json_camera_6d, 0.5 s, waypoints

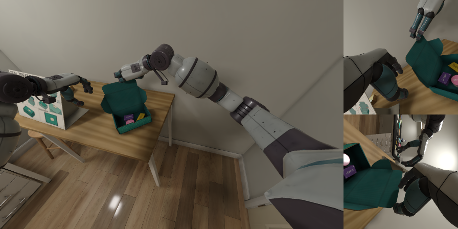R -229 -199 626, -44 -7 90, -87 27 -40, 50, tips 21 23 153, 30 93 155, 6 93 155. L -428 -89 560, -6 40 92, -21 89 -40, 50, tips 21 -22 154, 30 -93 155, 6 -93 154. Base. Head -24 46. Camera 584, 0 -69 -72
{"right": {"position": [-0.229, -0.199, 0.626], "rotation": [0.213, 0.960, 0.183, -0.875, 0.271, -0.402], "gripper": 0.050, "thumb": [0.021, 0.023, 0.153], "index": [0.030, 0.093, 0.155], "middle": [0.006, 0.093, 0.155]}, "left": {"position": [-0.428, -0.089, 0.560], "rotation": [0.975, 0.218, -0.034, -0.213, 0.892, -0.399], "gripper": 0.050, "thumb": [0.021, -0.022, 0.154], "index": [0.030, -0.093, 0.155], "middle": [0.006, -0.093, 0.154]}, "base": [0.000, 0.000, 0.000], "head": [-0.417, 0.803]}

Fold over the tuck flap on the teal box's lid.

{"right": {"position": [-0.279, -0.225, 0.626], "rotation": [0.100, 0.827, 0.554, -0.870, 0.343, -0.354], "gripper": 0.051, "thumb": [0.021, 0.023, 0.153], "index": [0.030, 0.093, 0.155], "middle": [0.006, 0.093, 0.155]}, "left": {"position": [-0.432, -0.089, 0.558], "rotation": [0.983, 0.182, -0.012, -0.171, 0.899, -0.404], "gripper": 0.051, "thumb": [0.021, -0.023, 0.154], "index": [0.030, -0.093, 0.155], "middle": [0.006, -0.093, 0.154]}, "base": [0.000, 0.000, -0.001], "head": [-0.417, 0.803]}
